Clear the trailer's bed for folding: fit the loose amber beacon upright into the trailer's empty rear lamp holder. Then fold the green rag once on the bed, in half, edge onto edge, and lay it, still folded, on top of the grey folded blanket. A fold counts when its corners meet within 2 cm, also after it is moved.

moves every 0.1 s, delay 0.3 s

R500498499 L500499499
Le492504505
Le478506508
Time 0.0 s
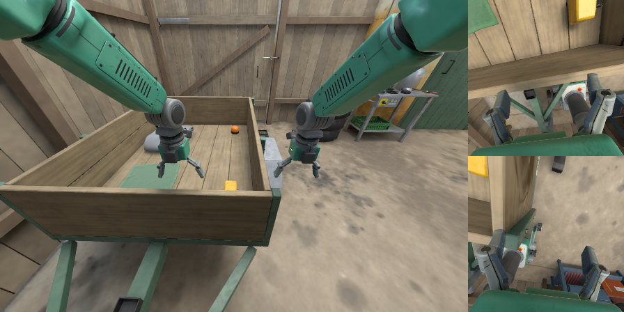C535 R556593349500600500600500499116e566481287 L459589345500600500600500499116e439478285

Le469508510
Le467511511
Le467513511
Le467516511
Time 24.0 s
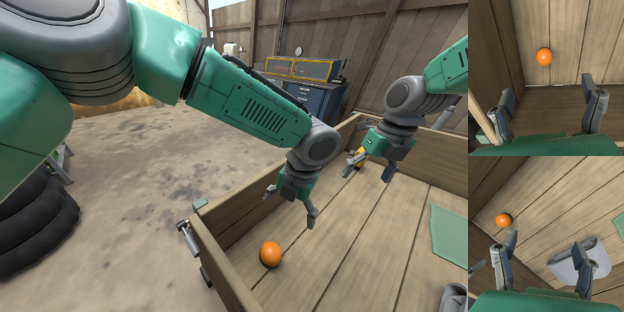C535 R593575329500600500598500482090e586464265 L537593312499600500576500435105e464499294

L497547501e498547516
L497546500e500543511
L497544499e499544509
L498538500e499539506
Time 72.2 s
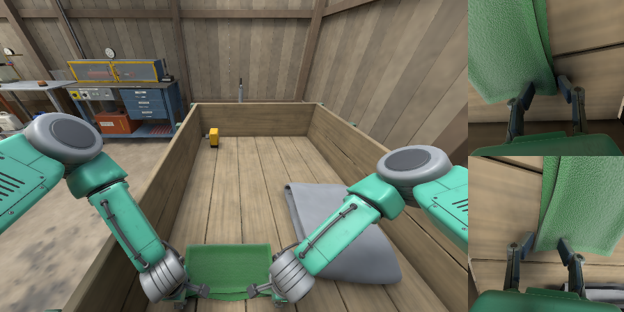C535 R534658289500599514499486599042e597555308 L463658289500599512500512401042e418540312

R500500503500501500495 L499500504500500500493
R501500504 L499500504
R501500504500500500492 L500501503500499500493
R501500504 L500501504
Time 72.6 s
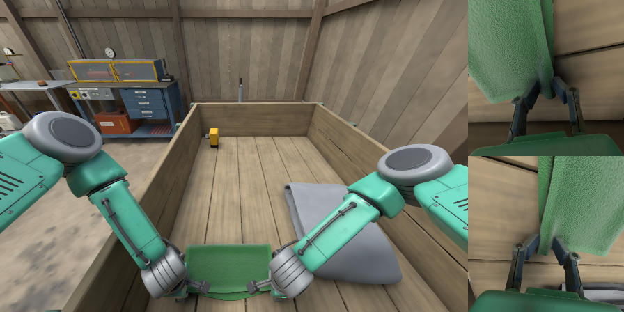C535 R534658291500599514499486599025e598555308 L463658290500599513500513401025e418539312

R500501504500500499494 L499500505500500500494
R500501506500500499494 L499500507500500500494
R500500506 L499501505
hold
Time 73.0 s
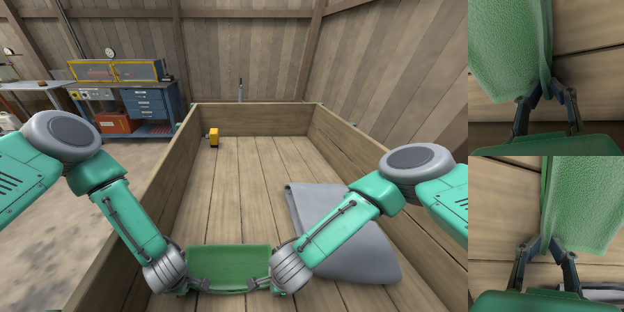C535 R534658293500599515500485599012e598554308 L463658292500599513501513401012e418538312

L499501501
hold
hold
hold
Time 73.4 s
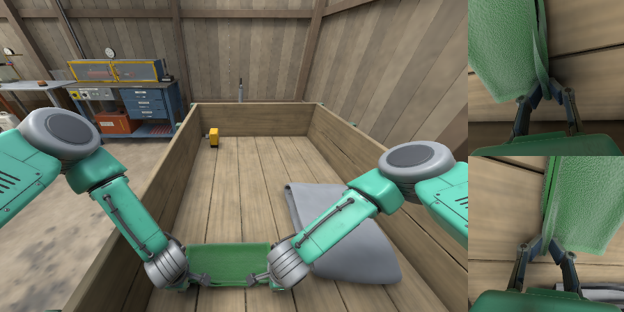C535 R534658295500599515499485599008e597553308 L463658294500599513501513401006e418537312

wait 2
R501493504 L499494504
R501485509 L499485509
R500476515 L500476514
R500470517 L500470517
R500467519 L500467519
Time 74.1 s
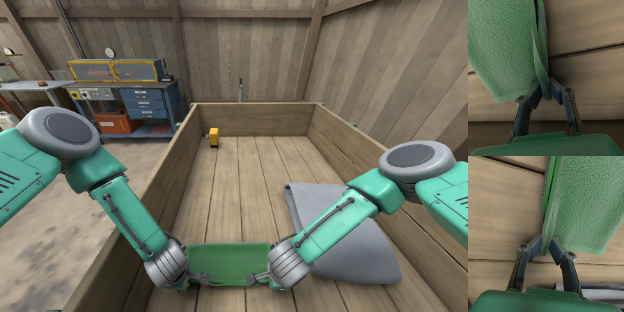C535 R534657295501599515499485599008e598552308 L463657295500599513501513401007e418536312

R500467519e508474497 L500467520
R500466519e510475496 L499467520
R499467518500501500500 L499467521501501500500
R498466518501502500500 L498466521501502500500
